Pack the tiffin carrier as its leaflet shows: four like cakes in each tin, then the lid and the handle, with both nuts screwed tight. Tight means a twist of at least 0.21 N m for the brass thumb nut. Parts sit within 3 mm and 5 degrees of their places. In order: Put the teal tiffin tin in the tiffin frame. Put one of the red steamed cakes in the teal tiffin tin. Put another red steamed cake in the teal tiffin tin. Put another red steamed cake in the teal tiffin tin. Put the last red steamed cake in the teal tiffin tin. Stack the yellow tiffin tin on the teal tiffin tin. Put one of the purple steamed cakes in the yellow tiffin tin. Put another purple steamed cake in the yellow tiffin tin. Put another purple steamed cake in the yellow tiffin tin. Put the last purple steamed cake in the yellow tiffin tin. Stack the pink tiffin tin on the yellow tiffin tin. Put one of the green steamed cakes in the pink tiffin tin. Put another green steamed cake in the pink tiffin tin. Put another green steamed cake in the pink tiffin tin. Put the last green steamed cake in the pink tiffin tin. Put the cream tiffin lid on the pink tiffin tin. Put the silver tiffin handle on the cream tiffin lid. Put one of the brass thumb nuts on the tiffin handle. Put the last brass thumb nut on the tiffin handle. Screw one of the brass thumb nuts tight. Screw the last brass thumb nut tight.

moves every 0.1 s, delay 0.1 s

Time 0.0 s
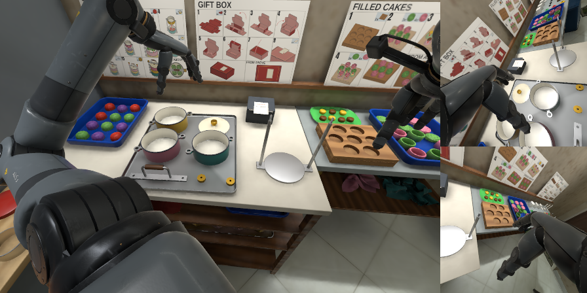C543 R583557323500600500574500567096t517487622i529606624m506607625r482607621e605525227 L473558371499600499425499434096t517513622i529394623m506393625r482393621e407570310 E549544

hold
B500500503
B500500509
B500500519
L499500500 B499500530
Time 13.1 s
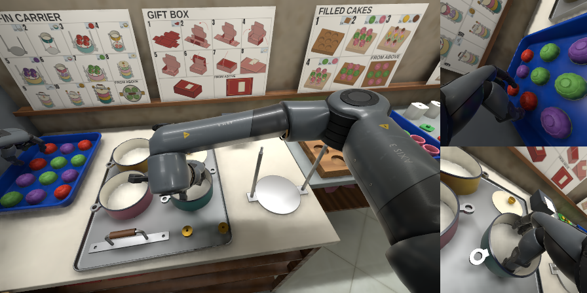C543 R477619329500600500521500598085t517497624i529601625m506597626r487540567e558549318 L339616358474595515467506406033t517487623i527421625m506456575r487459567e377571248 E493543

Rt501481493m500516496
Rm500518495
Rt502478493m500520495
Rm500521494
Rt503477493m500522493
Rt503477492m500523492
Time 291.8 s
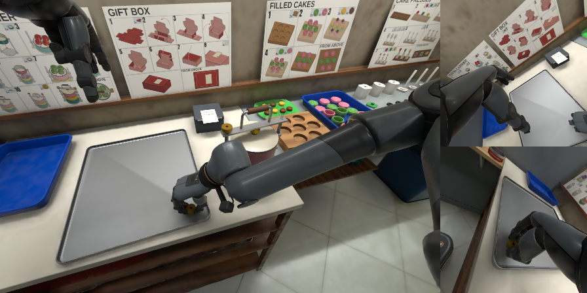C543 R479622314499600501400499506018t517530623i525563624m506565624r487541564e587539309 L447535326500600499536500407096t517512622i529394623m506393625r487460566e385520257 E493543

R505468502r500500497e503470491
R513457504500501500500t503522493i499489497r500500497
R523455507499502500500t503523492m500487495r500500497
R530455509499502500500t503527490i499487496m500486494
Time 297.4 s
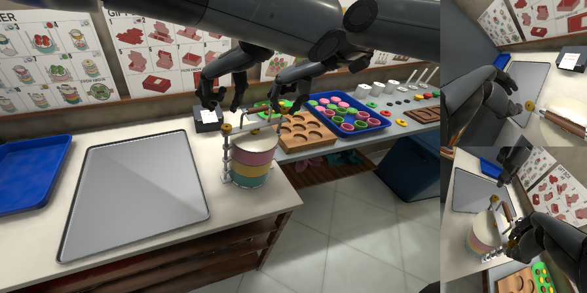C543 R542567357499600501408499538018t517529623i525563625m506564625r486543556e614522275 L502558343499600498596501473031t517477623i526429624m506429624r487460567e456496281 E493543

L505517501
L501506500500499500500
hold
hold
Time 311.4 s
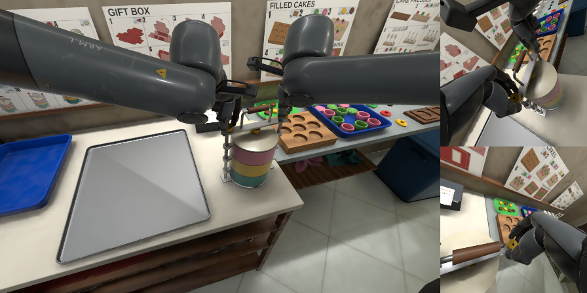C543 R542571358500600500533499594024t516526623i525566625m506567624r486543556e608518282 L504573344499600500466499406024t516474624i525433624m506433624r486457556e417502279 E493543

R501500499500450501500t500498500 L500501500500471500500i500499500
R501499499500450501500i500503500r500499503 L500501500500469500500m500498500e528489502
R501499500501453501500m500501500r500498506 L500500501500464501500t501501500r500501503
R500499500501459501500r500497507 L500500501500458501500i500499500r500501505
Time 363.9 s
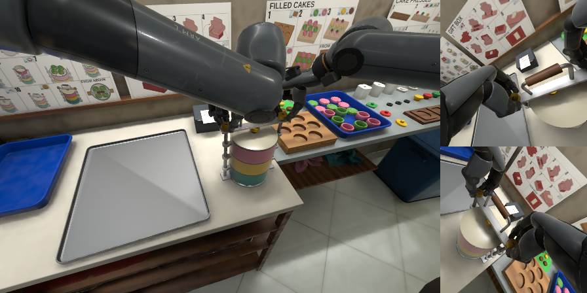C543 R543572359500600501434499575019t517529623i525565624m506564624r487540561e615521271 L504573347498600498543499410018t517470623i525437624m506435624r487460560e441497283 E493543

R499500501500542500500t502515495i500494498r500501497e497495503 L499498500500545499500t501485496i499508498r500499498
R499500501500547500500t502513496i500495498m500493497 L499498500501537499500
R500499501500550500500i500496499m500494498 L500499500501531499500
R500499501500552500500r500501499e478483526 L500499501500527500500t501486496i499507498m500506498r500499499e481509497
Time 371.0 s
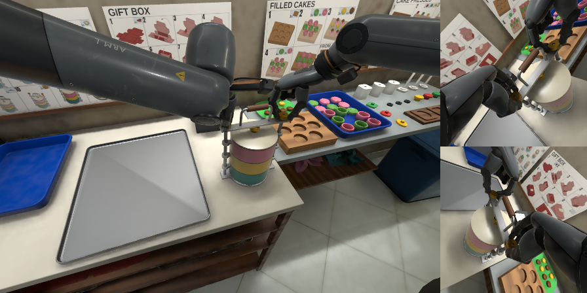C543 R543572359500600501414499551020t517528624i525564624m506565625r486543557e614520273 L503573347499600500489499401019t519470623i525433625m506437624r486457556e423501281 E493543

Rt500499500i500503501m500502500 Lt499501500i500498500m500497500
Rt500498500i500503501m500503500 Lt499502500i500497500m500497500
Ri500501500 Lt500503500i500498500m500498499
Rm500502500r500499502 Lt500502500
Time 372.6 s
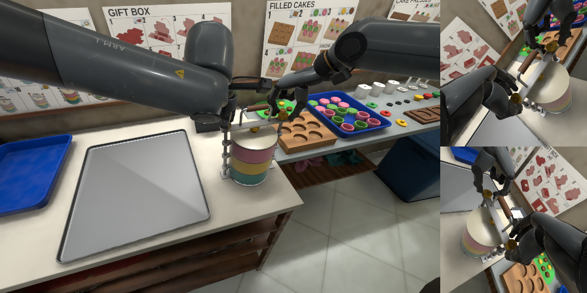C543 R543571359499600501421499561030t516524624i526570625m506570625r487540566e614520272 L504573348499600499485499401030t517476623i526430625m506431624r487460566e422501281 E493543

Rt500501500i500499500 Lt500501501i500501500
Rt500507500i499493500m500494500 Lt500496501i500505500m500504501
Rt500511500i499488500m500488500 Lm500504500
Rt501505499i500498499m500498499 Lt500494500i499505500m500505500
Rt502514495i500495497m500497497r500500498 Lt500496499i500502499m500502499
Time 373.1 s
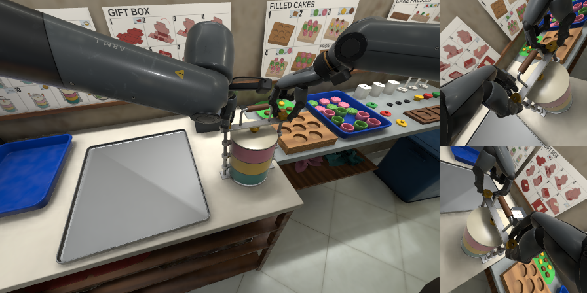C543 R543571359499600501420499561021t516528624i525565625m506565625r487540566e614520272 L504573348499600499485499401025t517474624i525434625m506434625r487460566e422501281 E493543

Rt503526490i499490496m500491495r500500497 Lt501487496i500505498m500505498r500500498
Rt504530488i499486496m500488495r500500497 Lt501483495i500506498m500507497r500500497
R499499500500505500500t504528489i499486496m500488495r500500497 Lt502481494i499507498m500508497r500500497
R499499501500512500500t504529489i499484495m500486495r500500497 Lt502477492i499510497m500510496r500500497
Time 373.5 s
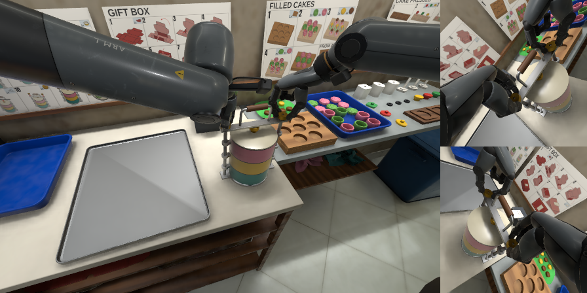C543 R543572359499600501420499561018t516530623i525565624m506565624r487540564e614520272 L504573348499600499485499401020t517472623i525436624m506435624r487460565e422501281 E493543

R499499501500516500500r500500497 Lr500500497
R500499501501518500500t505530488i499485495r500500497 Lt502476492i499511497m500512495r500500497
R500499501501519500500 Lt502477492r500500497
R500499501500519500500t506530488r500501498 Lt502478493i499510497m500511496
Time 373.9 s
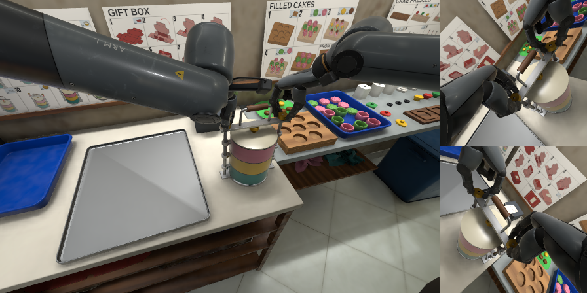C543 R543572359499600501435499576017t515530623i525564624m506565624r487540560e616520270 L504573348499600499485499401018t517471623i525437624m506436624r487460561e422501281 E493543

R500499501500519499500 Lt502479493i499509497m500510496r500499498
R500499501500519499500 Lt502481494i499508497r500499498
R500499501500519500500t507530488r500501499 Lt502483495i499507498m500509497
R501499501500519500500 Lm500508497r500499499
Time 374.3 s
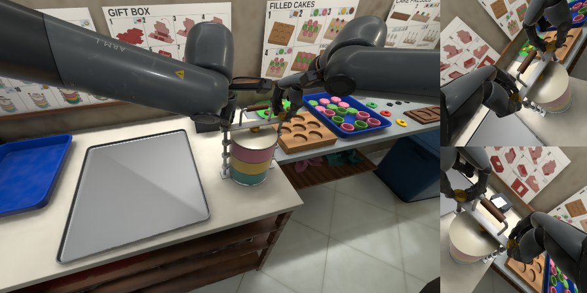C543 R542572358500600501459499591018t514530623i525564624m506565624r487541558e616520270 L504573348499600499485499401018t517471623i525437624m506436624r487459558e422501281 E493543

R501499501500520500500 Lt502484495
R501499501500520500500t509530488m500486494r500501499e494493506 Li499507498r500499499
R501499501500519500500 Lt501485496
R501499501500519499500
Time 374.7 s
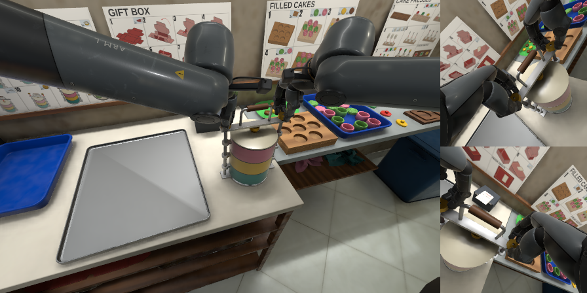C543 R542572359499600501486499599018t513530623i525564624m506565624r487542557e614519272 L504573348499600499485499401019t517471623i525437624m506436624r487458557e422501281 E493543

R501499501500520499500
R501499501500520500500t511531488m500487494
R500500500499520500500
R500500501499520500500
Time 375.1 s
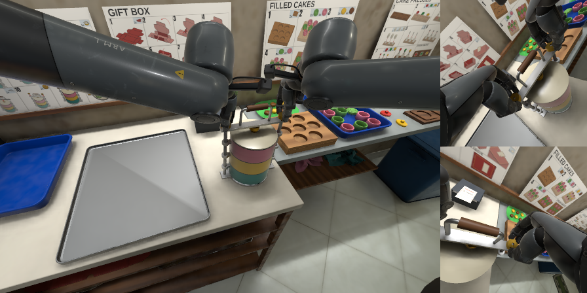C543 R542572359500600501514499599017t512530623i525564624m506564624r486543556e611517275 L504573348499600499485499401019t517471623i525437624m506436624r486458556e422501281 E493543

R500499501500515499500t513531487
R501499500500507499500
hold
hold
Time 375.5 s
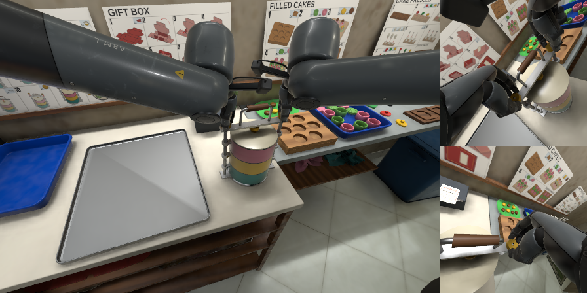C543 R543572359500600501533499594017t512530623i525563624m506564624r486543556e608515279 L504573348499600499485499401019t517471623i525437624m506436624r486458556e422501281 E493543

Rt511523493i499490497m500491497 Lt501490497i500504499m500505498
R500500500t503507499i500497499m500497499 Lt500497500i500501500m500502500
Rt500499500i500501500m500501500 Lt500501500i500499500m500499500
R500500500t500499500i500501500m500501500 Lt500501500i500499500m500499500
Rt501499500i500502500m500502500 Lt500501500i500498500m500498500
Rt501499500i500502500m500503500 Lt500502500i500498500m500498500
Rt502494500i501507500m500506500r500499502 Lt500505500i501495500m500495500r500501502
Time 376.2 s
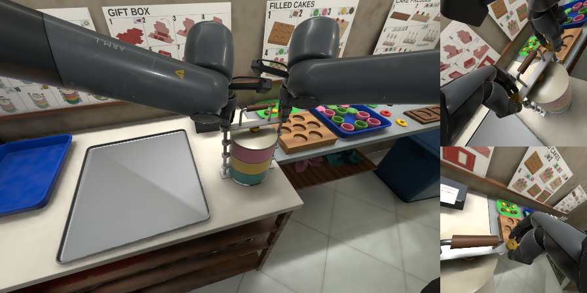C543 R543572359500600501534499594022t511527623i525565624m506566624r486543556e608515279 L504573348499600499485499401023t517474624i525435624m506434625r486458556e422501281 E493543

Rt504493500r500499505 Li500495500r500501505
Rt504496500i500503500r500499505 Lr500502506
Ri500501500r500499506 Lt500501500i500498500r500502506
R500497500t502501500r500499505 L500497500r500501505
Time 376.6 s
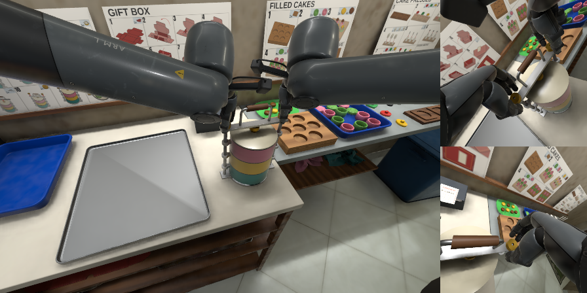C543 R543572359500600501534499594034t515521623i526571624m506571624r487542561e608515279 L504573348499600499485499401033t517478624i526430624m506429625r487459561e422501281 E493543

R500489500r500499504 L499488500r500500504e501494495
R503479499 L497479498
R513474498r500500501 L489474492
R524473497 L480473486
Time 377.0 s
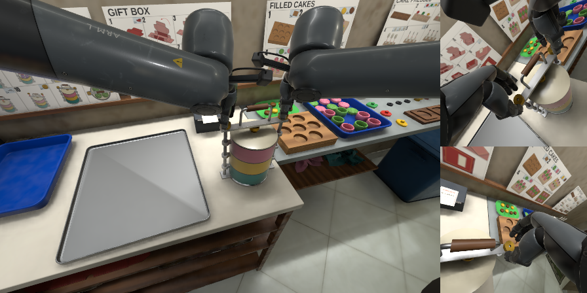C543 R543567359500600501534499594033t516522623i526572624m506572624r487540566e608514278 L503569348499600499485499401034t517479624i526429624m506429625r487460566e421499279 E493543

R532474497 L473473481
R538474497 L468474479e471495470
R540474497 L466474478
R536477497499500500500 L469477480
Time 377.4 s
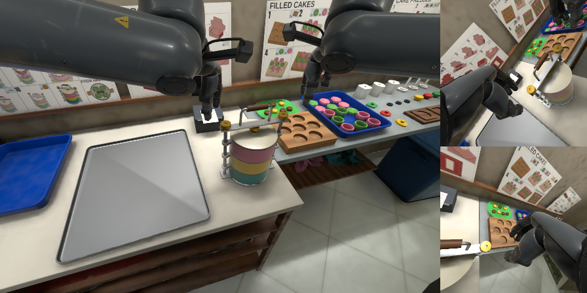C543 R556555358500600501534499594033t516522623i526572624m506572624r487540566e614517270 L492557340500600500485500401034t517479624i526429624m506429625r487460567e410497268 E493543

R521487498 L481487488
R507496500 L494496497
L500500501
hold
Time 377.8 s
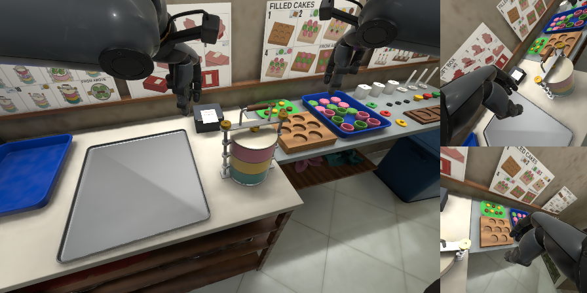C543 R566549357500600500534500594033t516522623i526572624m506572624r487540566e617519265 L484551335500600500485500401034t517479624i526429624m506429625r487460567e403498261 E493543

hold
hold
R499499499 L499499499
hold
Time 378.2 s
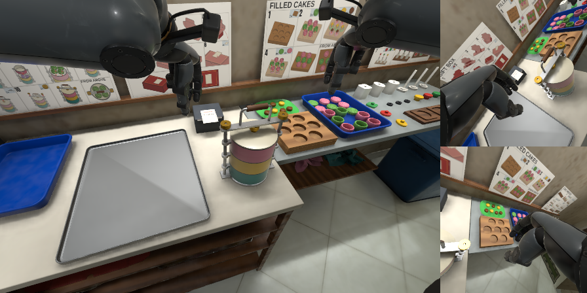C543 R566549357500600500534500594033t516522623i526572624m506572624r487540566e617519265 L484551335499600499485499401034t517479624i526429624m506429625r487460567e403498261 E493543

R499500500 L500500500
hold
hold
hold
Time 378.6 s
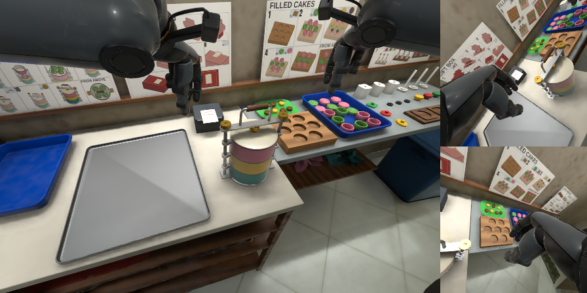C543 R566549357500600500534500594033t516522623i526572624m506572624r487540566e617519265 L484550335499600499485499401034t517479624i526429624m506429625r487460567e403498261 E493543

hold
hold
hold
hold
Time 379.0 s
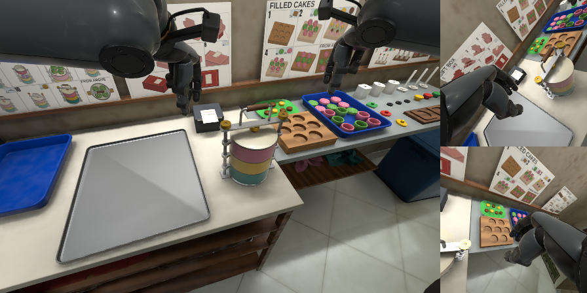C543 R566549357500600500534500594033t516522623i526572624m506572624r487540566e617519265 L484550335499600499485499401034t517479624i526429624m506429625r487460567e403498261 E493543

hold
hold
hold
hold
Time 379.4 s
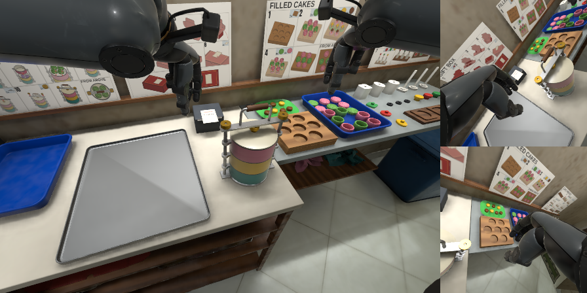C543 R566549357500600500534500594033t516522623i526572624m506572624r487540566e617519265 L484550335499600499485499401034t517479624i526429624m506429625r487460567e403498261 E493543

done
